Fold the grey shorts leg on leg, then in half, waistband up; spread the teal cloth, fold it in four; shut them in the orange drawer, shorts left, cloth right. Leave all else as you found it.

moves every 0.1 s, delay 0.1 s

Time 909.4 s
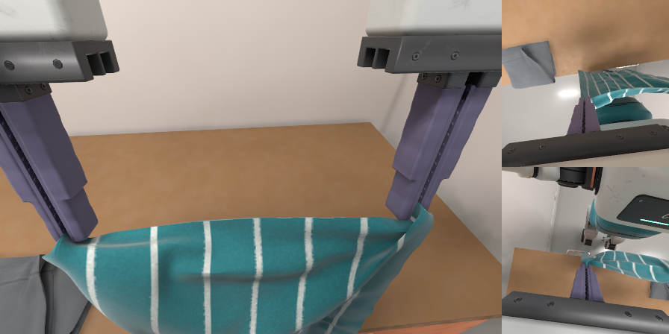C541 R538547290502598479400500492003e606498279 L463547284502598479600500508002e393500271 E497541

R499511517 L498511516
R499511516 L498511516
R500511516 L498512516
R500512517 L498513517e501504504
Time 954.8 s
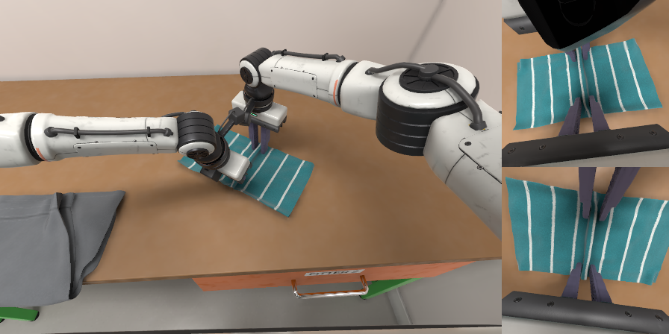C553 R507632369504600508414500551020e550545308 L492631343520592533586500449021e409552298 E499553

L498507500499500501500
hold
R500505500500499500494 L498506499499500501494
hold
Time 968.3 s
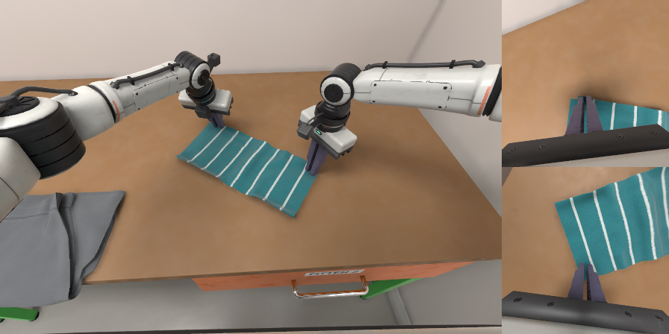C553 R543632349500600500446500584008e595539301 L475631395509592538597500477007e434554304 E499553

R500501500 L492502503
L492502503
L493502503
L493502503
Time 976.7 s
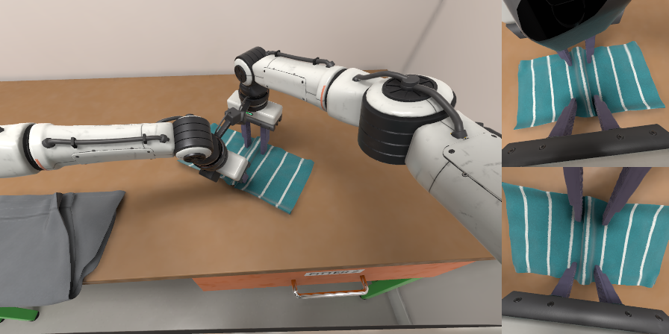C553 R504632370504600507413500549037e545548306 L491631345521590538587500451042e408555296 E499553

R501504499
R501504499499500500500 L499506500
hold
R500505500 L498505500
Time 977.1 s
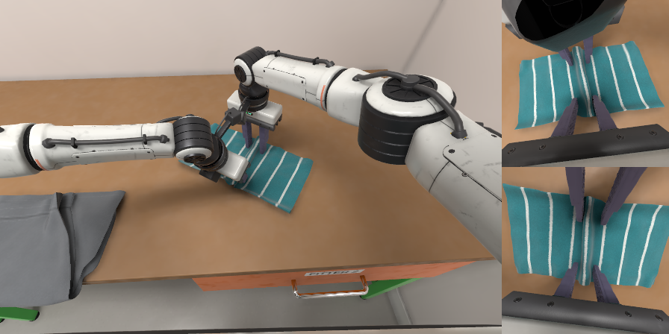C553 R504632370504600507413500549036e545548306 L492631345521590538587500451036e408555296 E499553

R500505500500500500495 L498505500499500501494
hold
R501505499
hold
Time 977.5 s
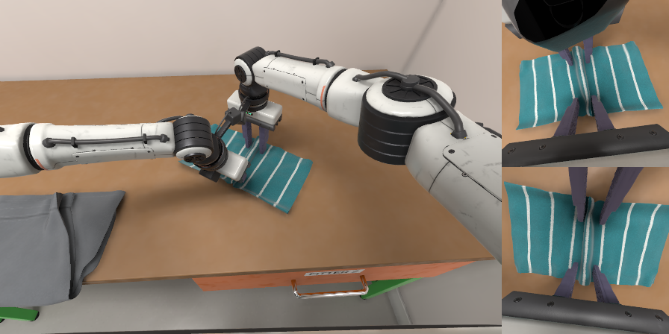C553 R504632370504600508413500549036e545548306 L491631345521590537587500451031e408555296 E499553

hold
hold
R500505500499500500494 L499505500499500500494
hold
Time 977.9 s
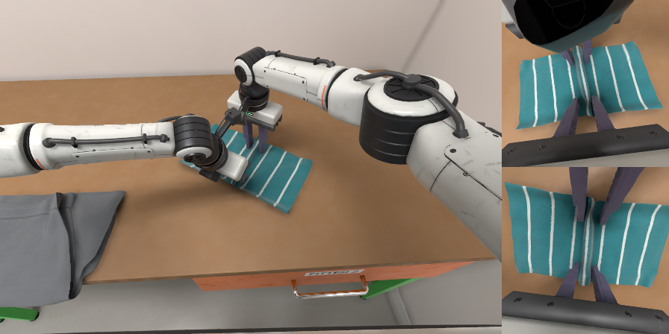C553 R504632370504600508413500549027e545548306 L492631345521590537587500451031e408555296 E499553

hold
hold
R501505500500500499494 L499505500499500501495
hold
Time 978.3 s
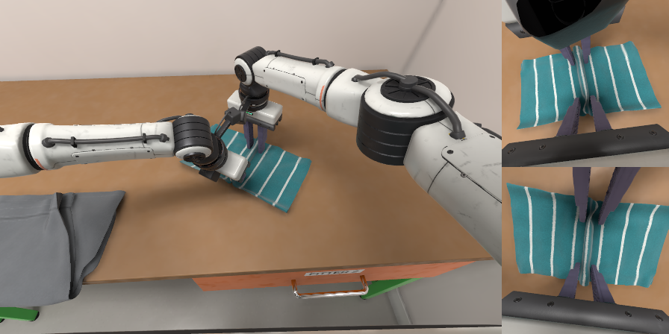C553 R504632370504600507413500549022e545548306 L491631345521590537587500451021e407555296 E499553

R501505499
hold
R501505499500500500494 L499505500500499500494
hold
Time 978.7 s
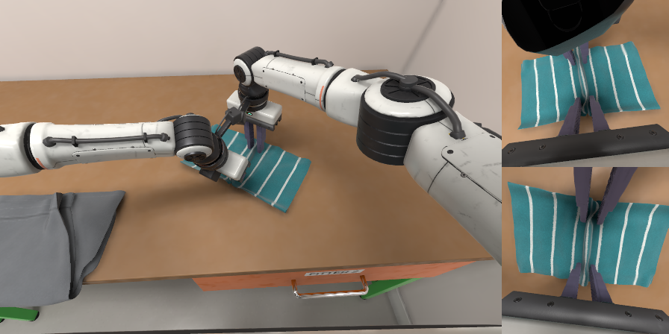C553 R504632370504600508413500549016e545548306 L491631345521591537587500451016e408555296 E499553

hold
hold
R501505500499500500494 L499505499499500501494
hold
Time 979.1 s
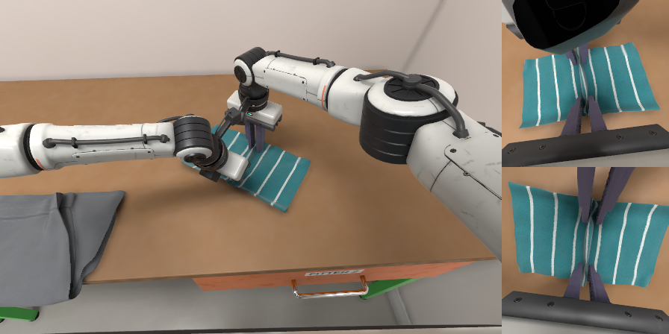C553 R504632370504600508413500549011e545548306 L491631345520590538588500452011e408555296 E499553

hold
L499505499499500500494
R501504500500500499495 L499505499499500500494
R501505500500500499495
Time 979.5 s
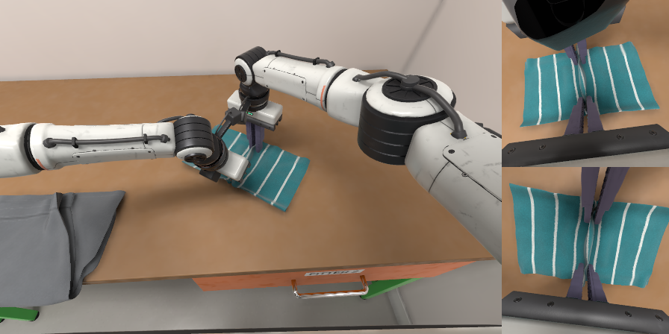C553 R504632370504600507413500549005e545548306 L491631345520590538588500452008e408555296 E499553

hold
L499506499
hold
R501504499500500500490
hold
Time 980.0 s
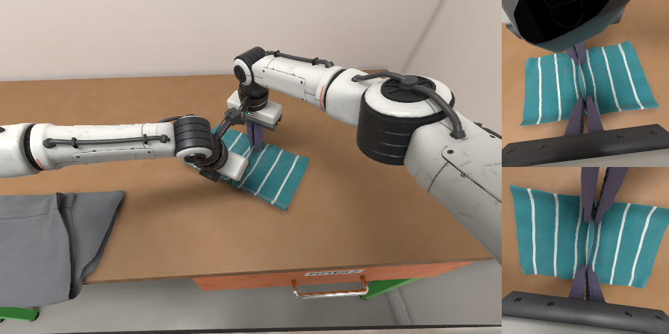C553 R504632370504600508413500549004e545548306 L491631345520590538588500452008e408555296 E499553

R501505500 L499505499
hold
hold
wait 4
R501499500 L499500499
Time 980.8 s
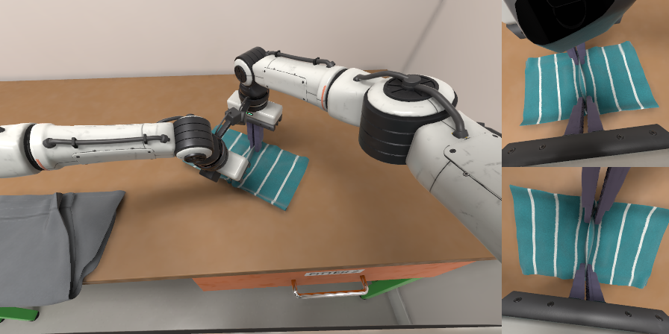C553 R504632370504600508413500549004e545548306 L491631345520590538588500452008e408555296 E499553

R501493500 L499494499
R501486500 L499487500499501500500
R500482499 L500482500
R500481500 L500481500
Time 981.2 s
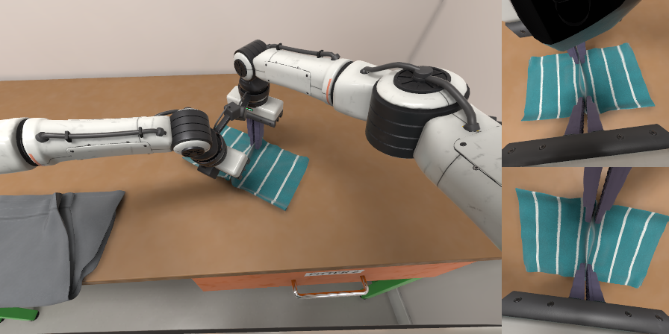C553 R504628370504600508413500549004e547546307 L491628344520591537587500451007e407554296 E499553

R500481500 L500482500
R501484500 L500484501
R501487500499501500500 L500487500
R500493500 L500492500
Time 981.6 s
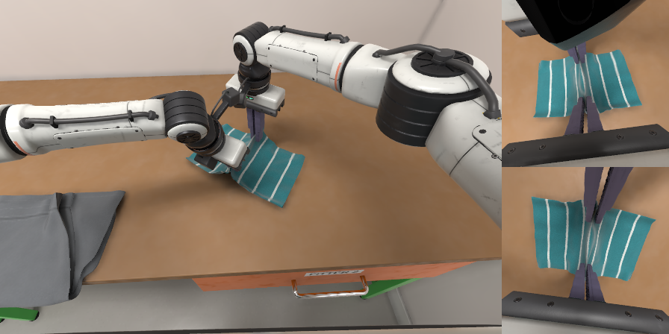C553 R505620370504600508413500549004e549542308 L491620345521591536587500451007e406550297 E499553

hold
hold
hold
hold
R500491500 L500491500
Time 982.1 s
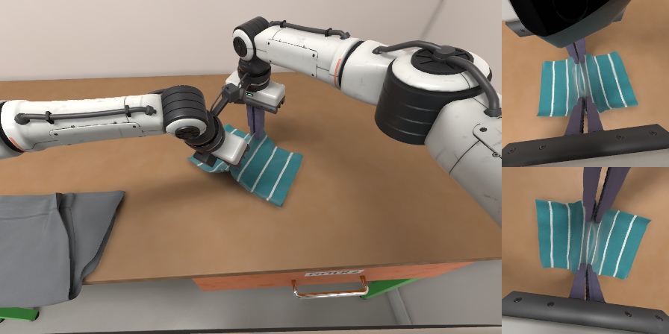C553 R504619370504600507413501549004e549541307 L491618345521591536587500451007e406549297 E499553

R500481500 L500482500
R501476500 L500477500e499484502
R500477499 L499478500e498486501
R500478500 L499478500e500489501
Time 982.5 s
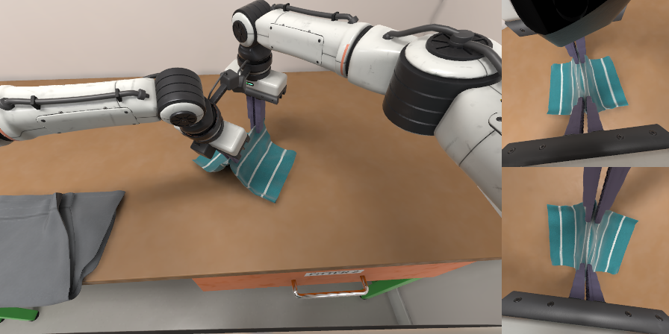C553 R505611370504600507413500549004e550537308 L491611345521591537587500451007e406545297 E499553

R500478500 L500478500e500489501
R500477500 L500478500
R500478500501500500500 L500478500
R500479500 L500478500
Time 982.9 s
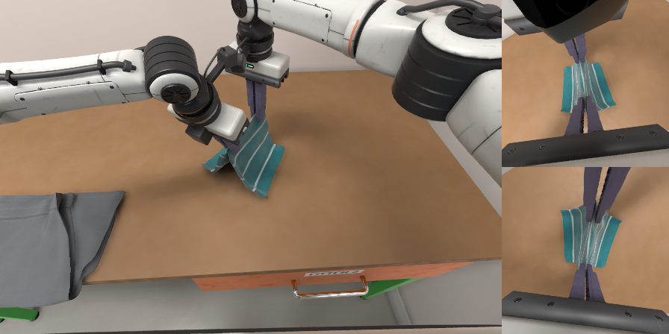C553 R505602370504600507413501549004e550532308 L491602344521591536587500451007e405541297 E499553

R501480500e500487499 L500480500
R501481500e499486498 L500481501
R501483500 L500483501
R501486500502502502500 L500486501502503502500
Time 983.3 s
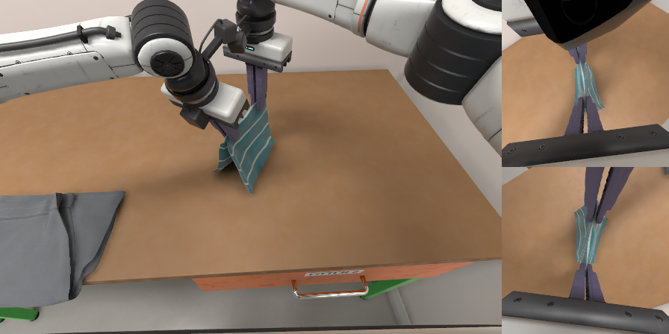C553 R505593370505600508413500549004e551527307 L491592345521591536587500451007e405536298 E499553

R502488500504506504500 L500488502504506504500
R506489500505509506500 L501489503505509506500
R509490499506511508500 L502490506506511507500
R512490499506512508500 L504491508507512508500
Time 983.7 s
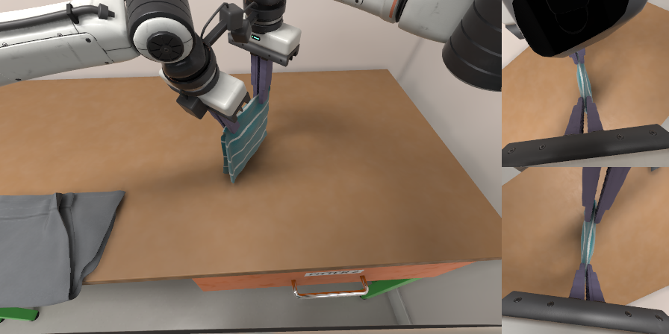C553 R507587370499599514418491557004e559523308 L491587346519590540581509442007e406533298 E499553

R515491500506512508500 L505491509507512508500
R517493500507512508500 L505492510507512508500
R518494501507512509500 L506494512507512508500
R516495503507512508500 L507496513507512508500
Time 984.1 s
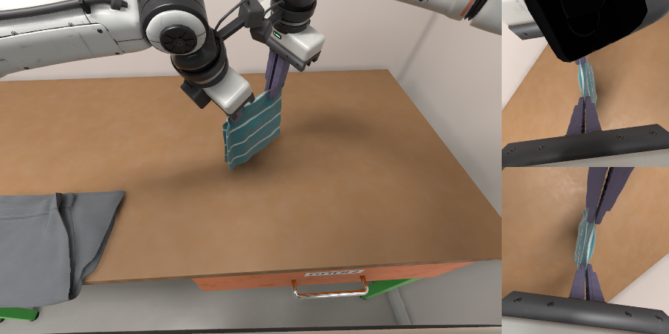C553 R513584370491596526432475569004e577521306 L493584350516587546567525430004e410530299 E499553

R515497506507512507500 L507497513508512507500e507492502
R515499508507512505500 L506498515509512505500e504496501
R515499510508512504500 L507499517509512504500
R515499512508512503500 L508500518508512503500
